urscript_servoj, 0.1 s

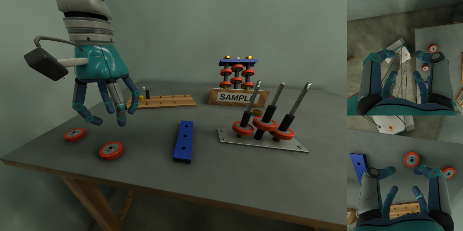R joints 115 16 -107 86 119 -59 53, 404 40 94, 0 0 -100, 90 44 0, 54, tips 0 -35 122, 32 0 122, 0 32 122, -32 0 122. L joints 94 81 -75 122 -71 89 74, 371 289 217, -1 0 -100, 97 22 -1, 58, tips 0 35 123, 35 0 123, 0 -36 123, -35 0 124. Torso joints 447. Base. Head -15 30. Camera 164 -23 215, 84 -23 -50, -26 -97 0
servoj([2.0095, 0.2823, -1.8608, 1.5038, 2.0738, -1.0328, 0.9303]) # right
rq_move(146) # right
set_thumb([0.000, -0.035, 0.122]) # right
set_index([0.032, 0.000, 0.122]) # right
set_middle([0.000, 0.032, 0.122]) # right
set_ring([-0.032, 0.000, 0.122]) # right
servoj([1.6444, 1.4191, -1.3170, 2.1380, -1.2361, 1.5553, 1.2909]) # left
rq_move(139) # left
set_thumb([0.000, 0.035, 0.123]) # left
set_index([0.035, 0.000, 0.123]) # left
set_middle([0.000, -0.036, 0.123]) # left
set_ring([-0.035, 0.000, 0.124]) # left
set_torso([0.447])
set_base([0.000, 0.000, 0.0000])
set_head([-0.2629, 0.5213])

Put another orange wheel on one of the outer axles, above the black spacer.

servoj([1.9828, 0.2030, -1.8771, 1.4389, 2.0688, -1.0112, 1.0278]) # right
rq_move(137) # right
set_thumb([0.000, -0.036, 0.123]) # right
set_index([0.036, 0.000, 0.123]) # right
set_middle([0.000, 0.036, 0.123]) # right
set_ring([-0.036, 0.000, 0.123]) # right
rq_move(138) # left
set_thumb([0.000, 0.036, 0.123]) # left
set_ring([-0.035, 0.000, 0.123]) # left
set_base([0.000, 0.000, 0.0001])
